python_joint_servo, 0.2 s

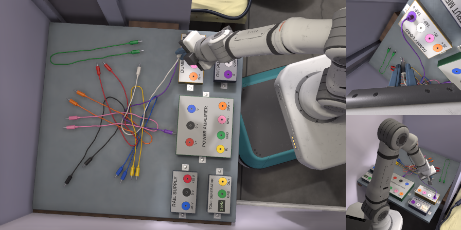R joints 33 13 137 -57 -2 -6, 448 -244 164, 44 -26 -86, -40 80 -45, 11. Torso joints 507. Base. Camera 551 51 1427, -2 -9 -100, -96 27 -1
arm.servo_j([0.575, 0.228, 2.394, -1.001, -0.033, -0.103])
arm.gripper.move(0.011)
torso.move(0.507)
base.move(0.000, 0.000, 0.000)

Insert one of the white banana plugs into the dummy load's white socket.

arm.servo_j([0.616, 0.221, 2.409, -1.267, -0.091, 0.171])
arm.gripper.move(0.000)
